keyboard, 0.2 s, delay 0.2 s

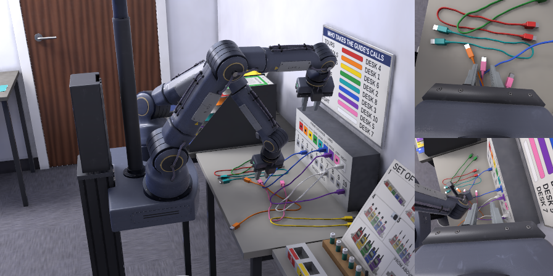R 319 582 1548, -2 87 50, 100 0 3, 28. L 176 896 1659, -15 87 48, 95 0 31, 28. Base. Camera 938, -1 40 91, 100 3 0

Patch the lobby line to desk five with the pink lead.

L> a1 f3 w1
